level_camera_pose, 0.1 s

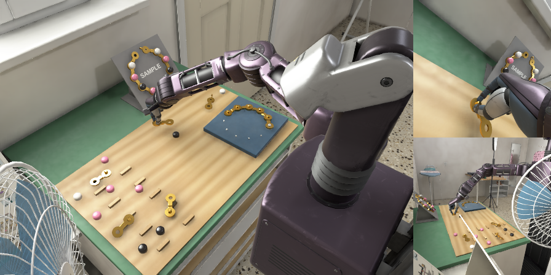R -171 730 800, 0 100 0, -59 0 81, 1, tips 12 29 104, 14 47 105, 5 37 56, -8 34 50, -18 33 46. Base. Camera 793, 0 71 70, 100 0 0
R457682450500600500441500581001t500500500i500500500m500500500r500500500l500500500 B500500500

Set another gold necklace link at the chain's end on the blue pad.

R465682451500600500428500569000t501505498i500496498l500501500
